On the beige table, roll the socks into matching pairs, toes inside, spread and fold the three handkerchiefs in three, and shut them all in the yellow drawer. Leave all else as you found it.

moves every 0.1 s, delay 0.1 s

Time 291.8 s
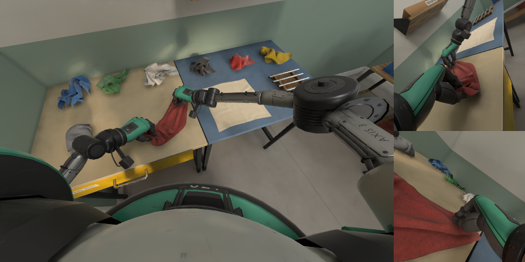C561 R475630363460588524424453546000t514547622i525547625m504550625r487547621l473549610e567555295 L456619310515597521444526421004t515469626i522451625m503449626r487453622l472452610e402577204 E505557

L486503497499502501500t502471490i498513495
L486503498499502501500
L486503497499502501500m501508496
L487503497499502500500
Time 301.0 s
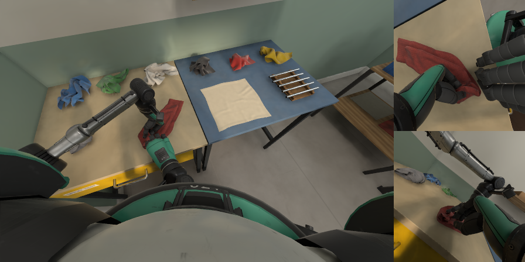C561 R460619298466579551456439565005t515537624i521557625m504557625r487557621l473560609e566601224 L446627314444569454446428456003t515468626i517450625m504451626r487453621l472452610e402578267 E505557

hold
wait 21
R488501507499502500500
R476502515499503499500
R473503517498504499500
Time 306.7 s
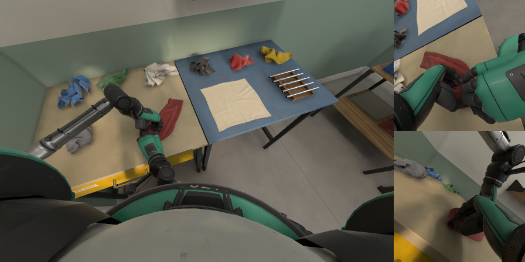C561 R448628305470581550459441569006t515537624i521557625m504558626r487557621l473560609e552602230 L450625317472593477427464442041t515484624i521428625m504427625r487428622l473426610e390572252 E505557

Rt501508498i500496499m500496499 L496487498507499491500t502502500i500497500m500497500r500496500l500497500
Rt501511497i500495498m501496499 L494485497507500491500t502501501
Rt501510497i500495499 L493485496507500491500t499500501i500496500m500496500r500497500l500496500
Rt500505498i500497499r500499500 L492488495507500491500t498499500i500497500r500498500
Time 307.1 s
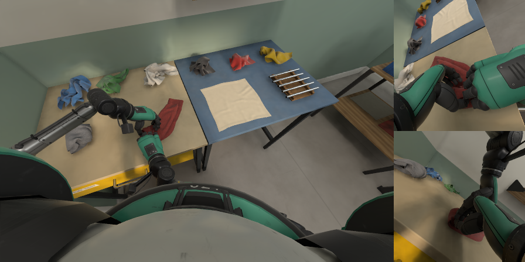C561 R448628305470581550458441570000t516542622i521554624m504555625r487553621l473554609e552602230 L449620317485598488424480438046t517486624i521425625m504425625r487424622l473423610e383565245 E505557

Rt500501500i500498500m500499500r500499500l500499500 L492492494507500491500r500498500
Rt500499501i500499500r500498500 L491496493507501491500t499499500
Rt500498501m499500500 L489499493507502491500i500499500m500499500r500499500l500499500
Rt500498501l500499500 L487501492506503492500r500499500
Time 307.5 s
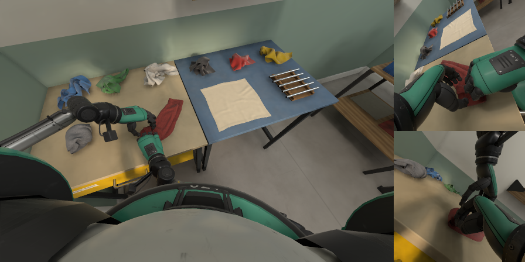C561 R448628305470581550458441570000t515543622i521554625m504554625r487551621l473553609e552602230 L447617315498600498422497438048t515485624i521422625m504422625r487422622l473420610e379555236 E505557

Ri499500500r500499500 L484502491506503492500t500501500i500499500r500499500l500499500
Rt500498500 L483503491506503492500
Rt500498501m500500501 L485503492506502493500
L492501495
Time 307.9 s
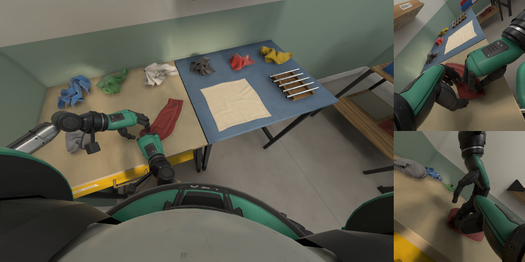C561 R448628305470581550458441570000t515541623i521554625m504554624r487550621l472552609e552602230 L442617312510599507420513442049t515485624i521421625m504421625r487421622l473419610e381558222 E505557

Rt500498501
Rt500499500i501500500r500499500l500499500
hold
L500500500
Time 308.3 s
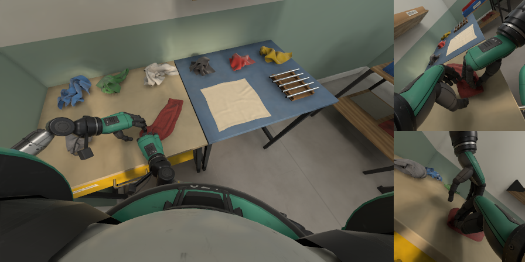C561 R448628305470581550458441570000t515539624i521554625m504554625r487550621l472552609e552602230 L440617311514599510419517443049t515486624i521421625m504421625r487421622l473419610e383559217 E505557

L500503500500501500500
L500510501
L500516501500501500500
L500519501500502500500
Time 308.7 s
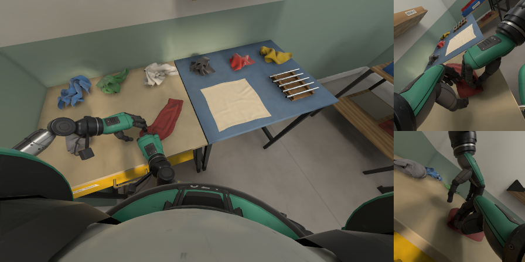C561 R448628305470581550458441570000t515539624i521554625m504554625r487549621l472551609e552602230 L440619311514599510419517444049t515486624i521421625m504421625r487421622l473419610e383559218 E505557

L501519501
L501518501500502500500
L500514500
L500508500
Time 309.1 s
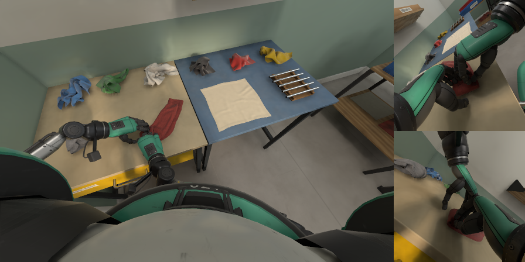C561 R448628305470581550458441570000t515539624i521554625m504554625r487549621l472551609e552602230 L440626312514599509418517446049t515486624i521421625m504421625r487421622l473419610e383561221 E505557

hold
hold
hold
L500500500500500499500t500498500r500504500l500503500
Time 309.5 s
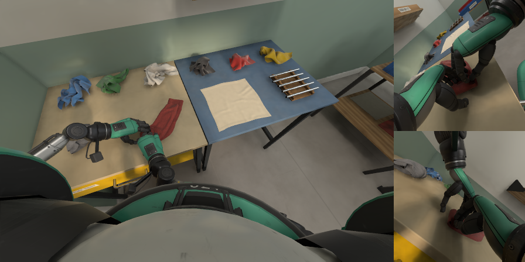C561 R448628305470581550458441570000t515539624i521554625m504554625r487549621l472551609e552602230 L440628312514599510417517446050t515486624i521421625m504421625r487421622l473419610e384562221 E505557

L501500501501500498500t500494500i500503500m500501500r500505500l500505500
R500499500 L502501501501500498500t500498500i500502500m500502500r500502500l500500499
L502501501501500498500t500495500i500505500m500505500r500504500l500503500
L501500501501500498500t500496500i500505500l500503500
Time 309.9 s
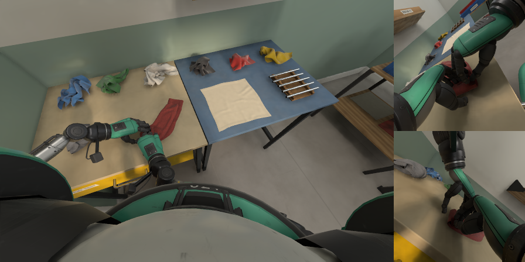C561 R448628305470581550458441570000t515539624i521554625m504554625r487549621l472551609e552602230 L441628312517598511418520447045t515482624i521423625m504422625r487424622l473421609e384563221 E505557

L502500501501500498500i500505500m500505500r500505500l500505500
R500499499 L502500501501500498500t500496500i500505500m500505500r500504500l500504500
L502500501501500498500t500496500i500505500m500505500r500505500l500504500
R501499499 L502500501501500498500t500496500i500505500m500505500l500504500
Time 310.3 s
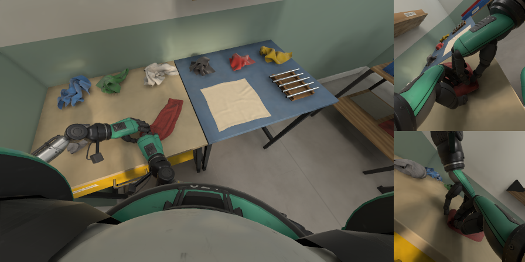C561 R448628305470581550458441570000t515539624i521554625m504554625r487549621l472551609e552602230 L442628313520597512419523447034t515477625i521429625m504428625r487430622l473427609e385564220 E505557

R501499499 L502501501502500499500t500496500i500505500m500505500r500505500l500504500
R501498499501500500500 L502501501502500499500t500495500i500505500m500505500l500504500
R501497498501499500500 L502500501501500498500t500496499i500502500m500501500r500504500l500505500
R502496497501499501500 L501500501501500498500t500489497i500506498m500503499r500504500l500506500
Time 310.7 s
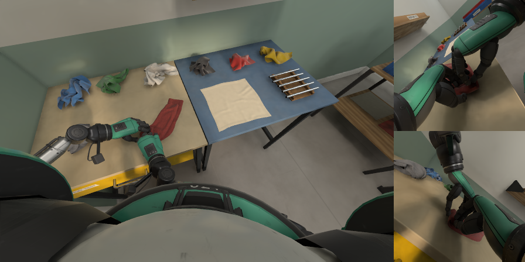C561 R449627305470581551458441569000t515539624i521554625m504554625r487549621l472551609e552602230 L443628313522596515419527448024t515472625i521433626m504434625r487435622l473432609e386566219 E505557

R503495496501499501500 L501501501501500498500t501483495i499509497m500505498r500504500
R505494495 L502501501501500498500i499509498
R505493494501499500500 L503500501501500498500
R506492493t500498501i500503501m500503500r500509500l500505500 L502500501501500498500i500506499r500502500l500502500
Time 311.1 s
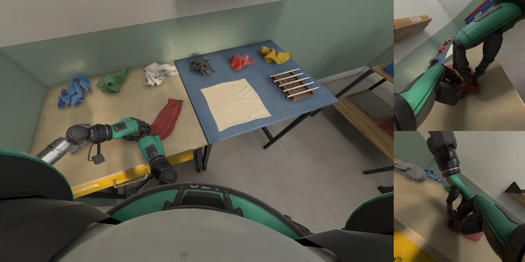C561 R450625303468580551458440568000t515539624i521554625m504554625r487549621l472551609e555602229 L443628314525595516420530448008t516461622i520438624m504437624r487439622l473437609e387567218 E505557

R506491493501499501500l500508500 L502500501501500498500t501493498i500506499m501503500
R506490493r500507500 L502500501502500498500t501492498i500507498r500502500l500502500
R506490493501499501500 L503500501502500498500r500502500
Lt501491497i500507498m500503499r500502500l500502500
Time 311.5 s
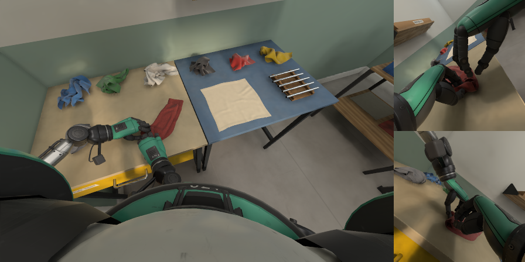C561 R452621300467579552458439567005t515537625i521557626m504557625r487557621l472559609e558602227 L444628314528594518421533449007t516461622i521439625m504439624r487441622l473439609e389569218 E505557

R502498498 L501501501i500507498r500502500
Lm500503499
Li500508498l500501500
L500500500t500490497m500503499
R501499501 L502496501498500503500
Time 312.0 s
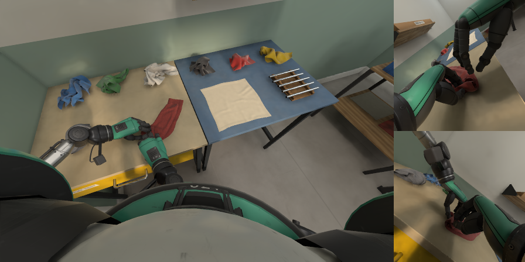C561 R453621299466579552458438566005t515537625i521557626m504557625r487557621l472559609e560602226 L445628315529594519421534449006t516461622i521440625m504439624r487442622l473441609e389570217 E505557

R501498501 L503493503496499506500m500504499r500502499l500501500
R502498501 L505491504495499508500
R503498501 L506491505494499509500t501489496i499508497l500501500
R505498502 L508491505493498510500i499509497m500504499e484480528
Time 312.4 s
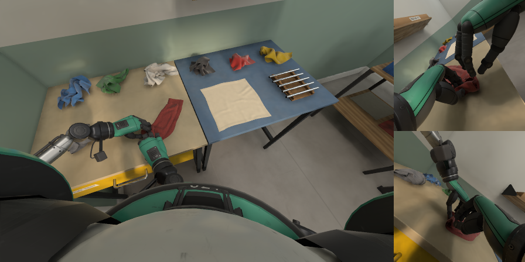C561 R453620299466579552457438566005t515537625i521557626m504557625r487557621l472559609e560602227 L445626315522597514420526447006t516461623i521440625m504440624r487444621l473442609e386566221 E505557

R506498502 L509492506491498512500
R508498503 L510492507490498513500r500501500
R510498504 L511492508490497513500l500501500
R511498504 L512492508490497513500
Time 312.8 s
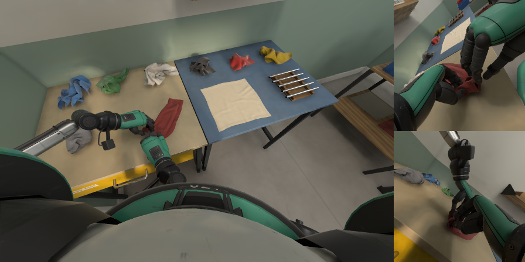C561 R456619300466579552458438566005t515537625i521557626m504557625r487557621l472559609e562602227 L448623317505600503418506443005t516461623i521441625m504441624r487444621l473442609e380559234 E505557

R511499504 L512493508490497513500t501488496
R511499504 L512495508490497513500
R511499504 L512497508491497513500r500501500
R511500504500498500500 L511499508491497512500t501487495m500503499
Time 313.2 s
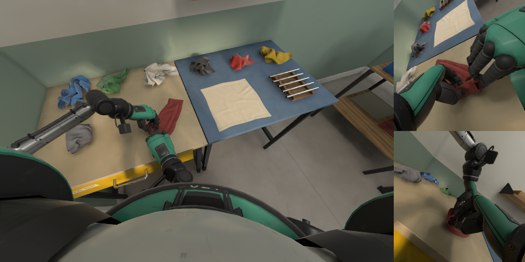C561 R460619302466579552457438566005t515537625i521557626m504557625r487557621l472559609e566601227 L451621319486598488422482439005t516461623i521441625m504442624r487445621l473443609e385566247 E505557

R511500504500497500500 L510500508490498512500
R511500504500496500500 L510502507489498511500
R510499504500496500500 L510503507490498511500
R510499505500496500500 L510505507490497512500
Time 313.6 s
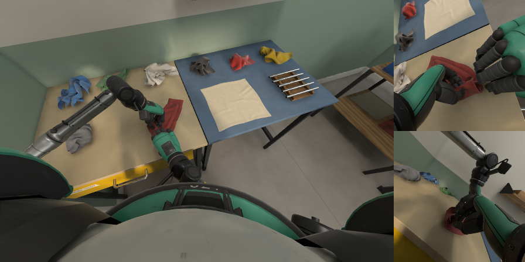C561 R465619303464579551455438565005t515537625i521557626m504557625r487557621l472559609e571600229 L454621322471592474430461440005t516461623i521441625m504442624r487445621l473443609e394574260 E505557

R511500505500496500500 L509505507490497512500
R511501505500496500500 L509506507490498512500
R510500505500496500500 L509508507490498511500
R510500505500496500500 L509510507490498511500
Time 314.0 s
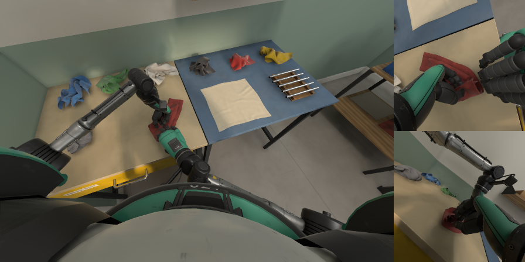C561 R469619305462579549452438562005t515537625i521557626m504557625r487557621l472559609e577599232 L457623324458582460440442445005t516461623i521441625m504442624r487445621l473443609e405578271 E505557

R510500505500496500500 L507510506491497511500
R507500503 L505506504495498507500
L502502502498500503500
L500500500
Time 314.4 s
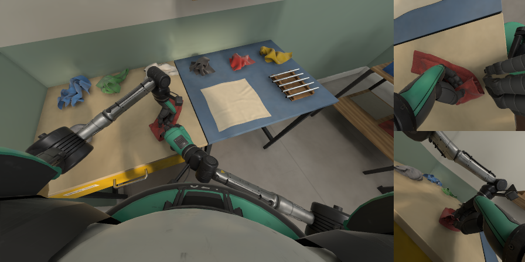C561 R472619307459579547449438559005t515537625i521557626m504557625r487557621l472559609e582597235 L460626326449569449451428451005t516461623i521441625m504442624r487445621l473443609e415579279 E505557

hold
hold
hold
R491500511499500499500
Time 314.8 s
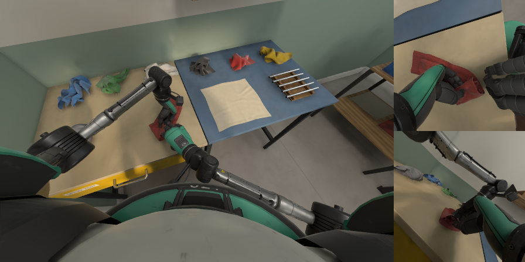C561 R472619307459579547449438559005t515537625i521557626m504557625r487557621l472559609e583597236 L460626327449569449451428451005t516461623i521441625m504442624r487445621l473443609e416579280 E505557

R483501521498500498500
R481502524498500498500e482500530
R485503519
R491504512499500499500
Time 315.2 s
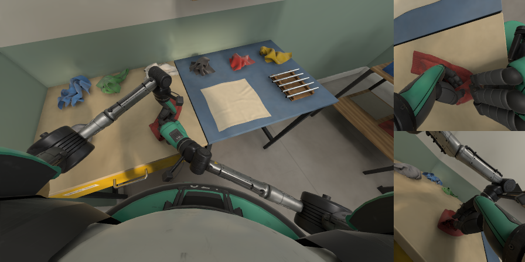C561 R467620313461580545448440561005t515537625i521557626m504557625r487557621l472559609e577597243 L460626327449569449451428451005t516461623i521441625m504442624r487445621l473443609e416579280 E505557

R494506506
R497509503
R497511502
R498514502
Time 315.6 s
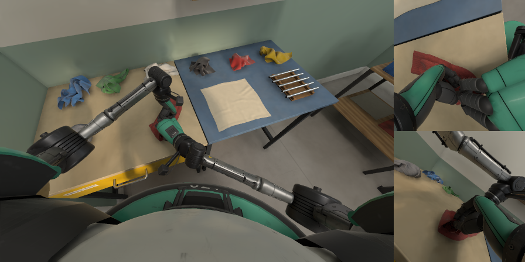C561 R464622317462581544447441561005t515537625i521557626m504557625r487557621l472559609e574597246 L460626327449569449451428451005t516461623i521441625m504442624r487445621l473443609e415579280 E505557

R499516502
R500511501 Ll500501500
Lt500493498i500506499m500501500
Lt500497499i500505499
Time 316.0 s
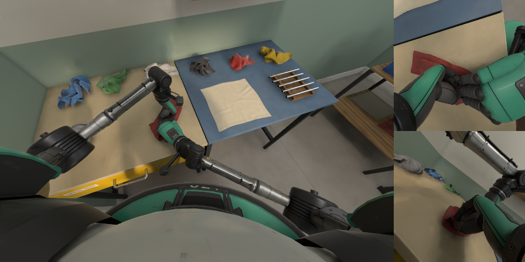C561 R464627318462581544447441561005t515537625i521557626m504556625r487557621l472559609e572598244 L460626327449569449451428451004t516461623i521440625m504443624r487445621l473444609e415579280 E505557

Rt501500499m501501500 Lr500501500
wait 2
R499500500m500502501
L500500500501500499500
L500500500502500498500
Rm499502501 L500499500503500496500t500496499
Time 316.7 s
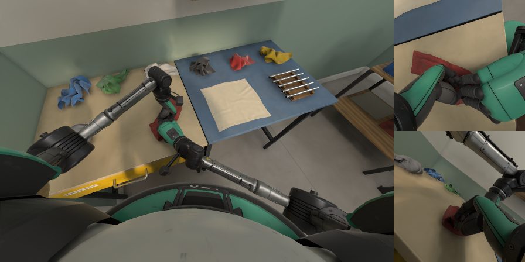C561 R464628318462581545447441561005t515537624i521557626m505557625r487557621l472559609e572598244 L460626327449570449451428451006t516462623i521440626m504443624r487446621l473444609e415579279 E505557

Rt500500501 L500499500504500496500t500499500i500503499m500499500r500498500l500498500
L500499500505499496500t499505501i500498500m500495501r500492500l500494500
L500500499504499496500t499507501i500497500m500494501r501491500l500491500
L500499500504500496500t499507501i500497500r500492500
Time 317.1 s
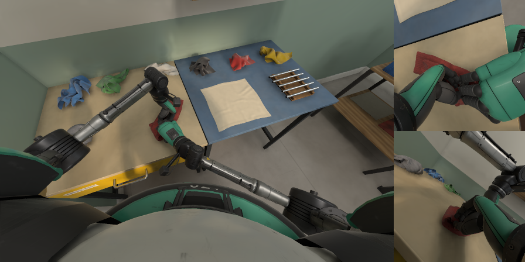C561 R464628318462581544447441561005t515537625i521557626m504557625r487557621l472559609e572598244 L460626327453575453447434447008t515463624i521440625m504441624r487444621l473442609e413580277 E505557

L500499500504500496500t500509500i500495499m500495500r500494500l500493500
L500499501504500495500t501507500i500497500m500497500l500496500
L501500500504500495500t501510500i500495500m500495500r500495500l500494500
L501499501505500495500t501507500l500496500
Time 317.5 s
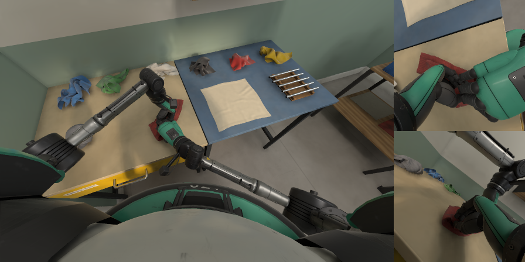C561 R464628318462581545447441561005t515537625i521557626m504558625r487557621l472559609e572598244 L460626327458580457443440443022t514472624i521435625m504435625r487435621l473433609e410580274 E505557

L502498502507500494500t501507500i500496500m500496500r500496500l500496500
Rm500500501 L502497503509500492500t501505500i500497500m500496500r500497500l500497500
L503496503509500491500t501502500
Rm501500500 L503495503509500490500i500498500m500497500r500498500l500498500
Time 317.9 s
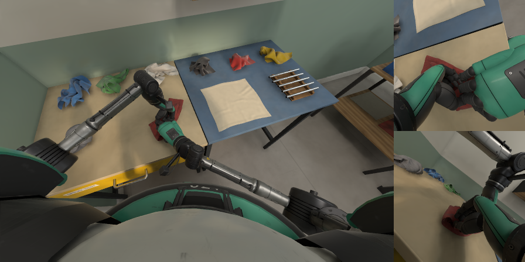C561 R464628318462581544447441561005t515537625i521557626m504558626r487557621l472559609e572598244 L461625328465587465438451439035t515480624i521430625m504430625r487430621l473428609e406580270 E505557

L503494503509500490500t500498500r500498500l500498500
L501493501509499490500t500499500i500497500m500497500r500497500l500497500
Rm500500499 L499490500509499491500t500499500
L497488498508500492500t500502500i500496500m500497500r500496500l500496500
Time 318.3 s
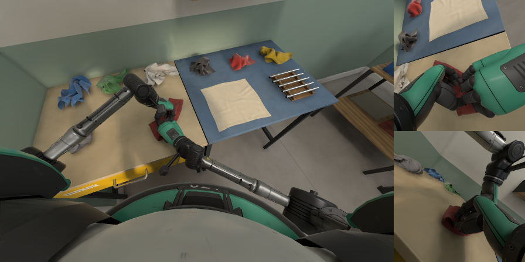C561 R464628318462581544447441561005t515537625i521557626m505557626r487557621l472559609e572598244 L463623330477595477433468433038t515480624i521428625m504427625r487427621l473425609e401579264 E505557

L496485496508500492500
L495485495508500492500t500504500i500496500m500497500r500496500l500496500
L493488494508499492500
L492492494508500492500t500503500i500497500m500497500r500497500l500497500
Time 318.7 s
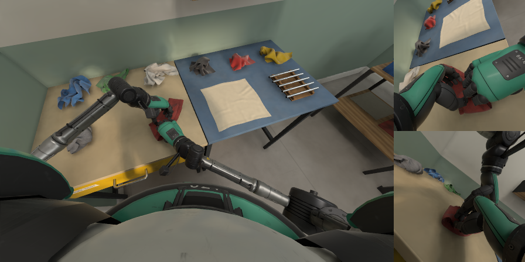C561 R464628318462581544447441561005t515537625i521557626m504557625r487557621l472559609e572598244 L462618329488599489430484430043t515482624i521424625m504424625r487423621l473421609e394576256 E505557

L490496493508500492500
L488499492508501491500t500503500i500497500m500497500r500497500l500497500
L485501490507501491500
L482501488507501492500t500503500i500497500m500497500r500497500l500497500
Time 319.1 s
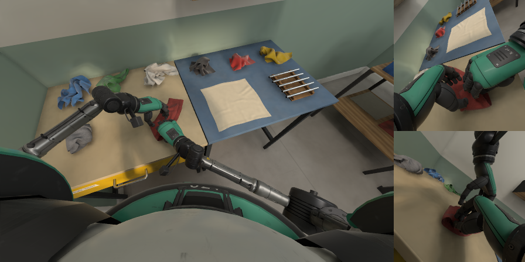C561 R464628318461581544447441561005t515537625i521557626m504557625r487557621l472559609e572598244 L459616326500600500429500430050t515485624i521421625m504421625r487420621l473418610e386569246 E505557

L480501487508502492500
L482501488507502493500
L490501493
L497500498501500499500
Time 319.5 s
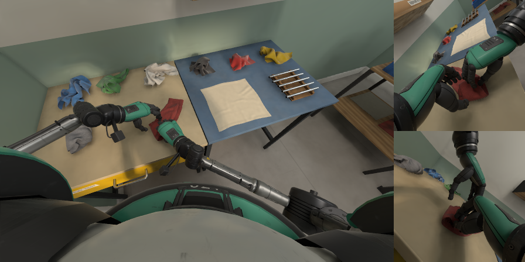C561 R464628318461581544447441561005t515537625i521557626m504557625r487557621l472559609e572598244 L453616322512599511428516433055t515488624i521418625m504418625r487417621l473415609e379556236 E505557

hold
hold
L500511499
L499522498500501500500
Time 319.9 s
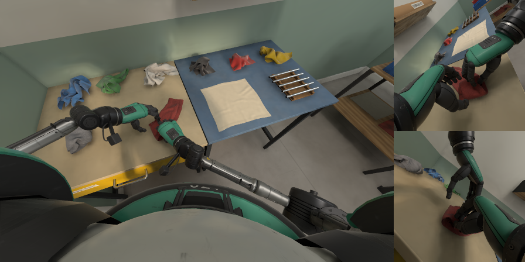C561 R464628318462581544447441561005t515537625i521557626m504557625r487557621l472559609e572598244 L452616322513598512428518433055t515488624i521418625m504418625r487417621l473415609e378555235 E505557

L499527498500502500500
L500524499
L500518500500502500500
L500512499t500498500i500502500m500502500r500502500l500502500
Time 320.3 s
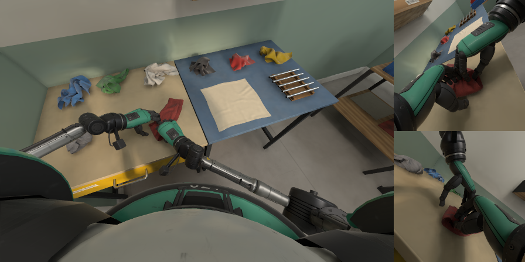C561 R464628318462581544447441561005t515537625i521557626m504557625r487557621l472559609e572598244 L452625321513598512427518434055t515488624i521418625m504418625r487417621l473415609e380559235 E505557

L499506499501501500500t501494500m500501500r500506500l500507500
L500504499502500498500t500497500m500502500r500502500l500501500
L500503500502500498500i500501500m501500500r500504500l500504500
R500500500 L500502500502500498500t500494500i500504500m501502500r500503500
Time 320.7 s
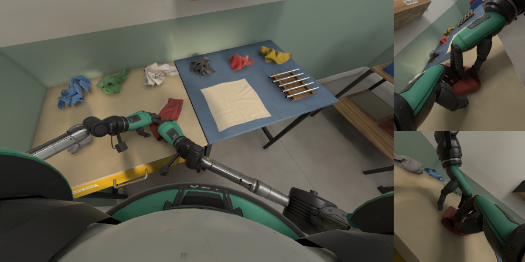C561 R464628318462581544447441561005t515537625i521557626m504557625r487557621l472559609e572598244 L452628322515598513426520436051t515484624i521418625m504418625r487421621l473419610e380560235 E505557

R501500500 L501502500501500498500t500496500i500505500m500505500r500504500
L501502501502500497500t500496500i500505500r500505500l500503500
R501499500 L502502501502500497500t500497500i500505500m500505500l500503500
L501502501502500498500t500497500i500505500m500505500r500505500l500503500
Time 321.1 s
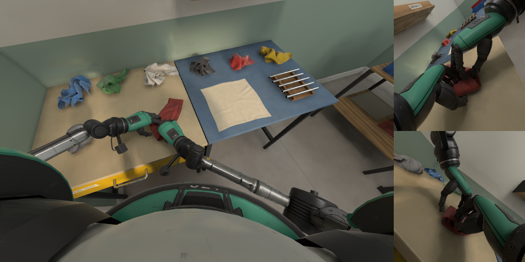C561 R464628318462581544447441561005t515537625i521557626m504557625r487557621l472559609e572598244 L452628322518597516427525436044t515481624i521421625m504422625r487425621l473422610e380560235 E505557

R501499499 L501502501502500498500t500497500i500505500l500503500
L502502501502500497500t500497500i500505500m500504500r500505500l500503500
L502502501502500497500t500497500i500505500m500504500l500504500
R501499499 L502503501502500497500t500497500i500505500m500504500r500504500l500504500
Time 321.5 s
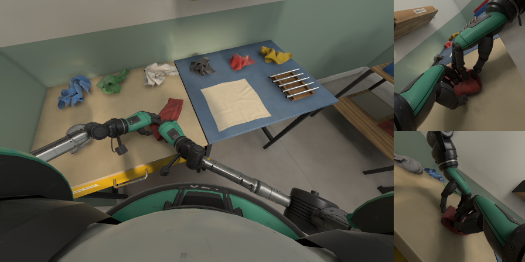C561 R464627317462581544447441561005t515537625i521557626m504557625r487557621l472559609e572598244 L453628323522596520428529437036t515477624i521426625m504426625r487430621l473426610e380560235 E505557

L501503501502500498500t500497500i500505500m500504500l500504500
R502498499500499501500 L501503500501500498500t500497500i500505500m500504500r500504500l500505500
R502498498 L501503501501500498500t500497500i500506500m500504500
R503497498501499500500 L502503501501500498500t500497500i500506499m500505500r500504500l500505500
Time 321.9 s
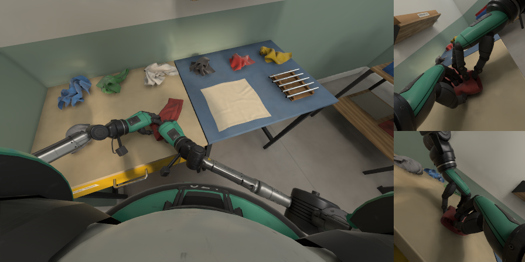C561 R465627317461581544447441561005t515537625i521557626m504557625r487557621l472559609e573598244 L454628324525594522429534438029t515474624i521430626m504430625r487434622l473431610e381561234 E505557

R503496497 L502503501501500498500t500497500i500507499
R503495497501499501500 L501503500501500498500t500497500i500507499m500505500r500503500l500504500
R503495497 L501503500501500498500t500497500i500505500m500505500
R504495497 L501504500502500499500t500496500i500505500m500505500r500503500l500503500
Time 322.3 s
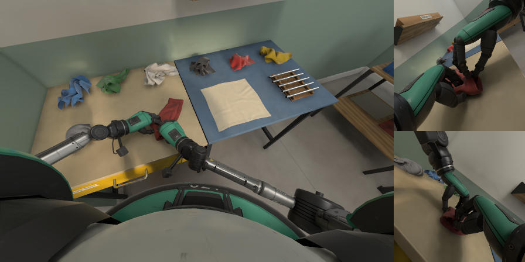C561 R466625316460580545447440560005t515537625i521557626m504557625r487557621l472559609e575598243 L455628324528593524430537439022t515471624i521435625m504434625r487438622l473436610e382563233 E505557

R505494496 L501504501502500499500i500506500m500505500
R505493495500499500500 L501504501501500498500t499496500i500507499m500506499r500504500l500503500
R505493495 L501505501t499495500i500507499m501506499
R505492496501499501500 L502505500501500498500t499499500i500502499m501506499r500505500l500505500
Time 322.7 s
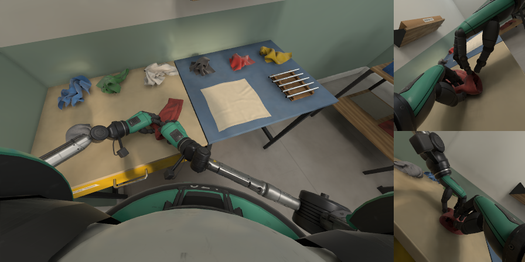C561 R468623314459580545447440559005t515537625i521557626m504557625r487557621l472559609e578597243 L455628325531591527431541440017t516470625i521438626m503438626r487441622l472439610e384566231 E505557

R505493495 L502506500t500496499i499504499m501502499
R505493496 L501506500501500498500t500489497i499508498m500504499
R504495498 L501506501t501483495i499512497m500505498
Lt501481494i499513496m500506498
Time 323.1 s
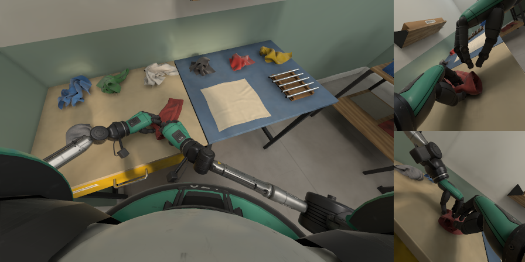C561 R470620312458579545447439558005t515537625i521557626m504557625r487557621l472559609e581596242 L456628325533590529432544441014t516468624i521439626m504439626r487446622l472444610e386568229 E505557

Lr501501500
Lr501502500l500501500
hold
Li500512496m501506498
hold
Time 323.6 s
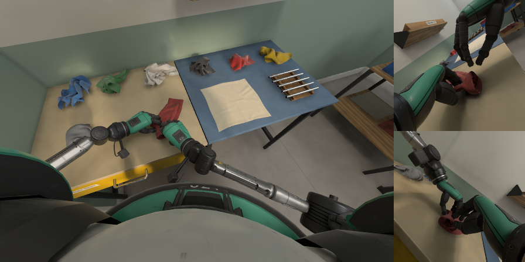C561 R470619312458579545447439558005t515537625i521557626m504557625r487557621l472559609e581596242 L456628325534590529432545442010t516465624i521440626m504440625r488446622l472445610e386569228 E505557

R499500501
Lm500506498
L500505499
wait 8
L501504500498500501500
R501500501 L503499502496499504500
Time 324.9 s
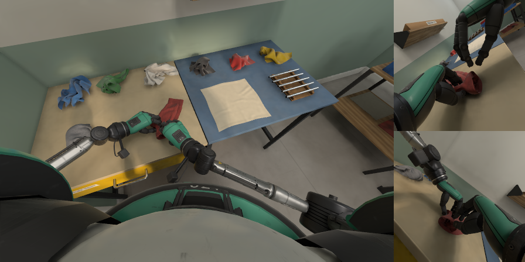C561 R470619312458579545447439558005t515537625i521557626m504557625r487557621l472559609e581596242 L456628325534589529432545442010t516465624i521440626m504440626r488446622l472445610e387570228 E505557

R502499501 L505492504493499507500
R502499502 L506489505492499509500
R503499502500499500500 L506488506491498509500
R504499502500498500500 L506489506490497510500l500501500
